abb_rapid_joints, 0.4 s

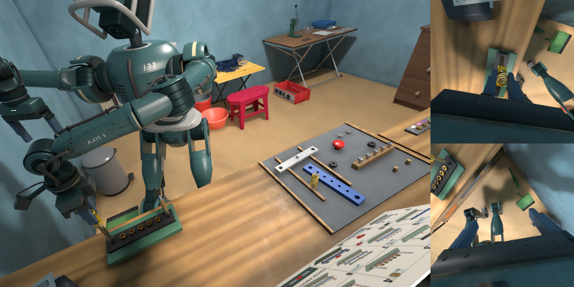R joints 128 65 -103 126 -65 99 -120, 329 -255 310, 0 0 -100, 0 -100 0, 110. L joints 98 -2 -103 61 103 -82 2, 520 -54 171, 1 -1 -100, -86 -51 0, 22. Torso joints 323. Base. Camera 826 359 623, -79 -13 -60, -7 99 -13
T_ROB_R: MoveAbsJ [128.0,65.5,-102.9,125.9,-64.7,98.6,-119.5], vmax, fine, tool0;
T_ROB_R: g_MoveTo 110.0;
T_ROB_L: MoveAbsJ [97.8,-2.0,-103.3,60.9,103.3,-81.5,1.8], vmax, fine, tool0;
T_ROB_L: g_MoveTo 21.7;
Set_torso [322.9];
Set_base [0.0,0.0,0.0];

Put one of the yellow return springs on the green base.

T_ROB_L: MoveAbsJ [94.5,-2.4,-104.4,60.4,101.0,-79.1,1.9], vmax, fine, tool0;
T_ROB_L: g_MoveTo 11.9;
Set_base [-0.1,0.2,0.0];
